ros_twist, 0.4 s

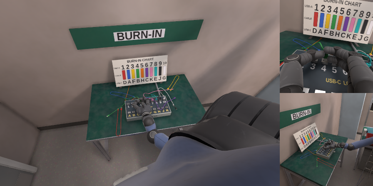R 636 -417 97, 89 -36 -28, -36 -93 6, 1, tips 0 -16 160, 15 1 158, -15 13 161. Base. Head -35 50. Camera 114 -50 953, 53 -36 -77, -57 -82 0

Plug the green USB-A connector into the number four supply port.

twist: {linear: {x: 0.001, y: 0.000, z: 0.001}, angular: {x: 0.00, y: 0.00, z: 0.00}}
gripper: {position: 0.000}
thumb: {thumb_x: 0.000, thumb_y: 0.000, thumb_z: 0.000}
index: {index_x: 0.000, index_y: 0.000, index_z: 0.000}
middle: {middle_x: 0.000, middle_y: 0.000, middle_z: 0.000}
cmd_vel: {linear: {x: 0.000, y: 0.000}, angular: {z: 0.000}}
head: {pan: 0.00, tilt: 0.00}
